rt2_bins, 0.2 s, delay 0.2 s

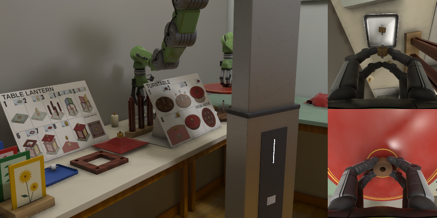R 535 -412 166, 0 0 -100, -36 93 0, 17, tips 19 -15 145, 18 18 145, -18 20 145, -18 -18 145. L 603 131 111, 0 0 -100, -99 -14 0, 18, tips 18 17 147, 18 -17 147, -18 -6 142, -18 6 142. Base. Camera -1058 1035 514, 82 -52 -22, -54 -84 -2

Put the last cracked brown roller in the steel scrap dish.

0 128 128 128 128 128 128 252 128 128 128 128 128 128 128 128 128 128 128 128 128 128 128 128 128 128 248 128 128 128 128 128 128 128 128 128 128 128 128 128 128 128
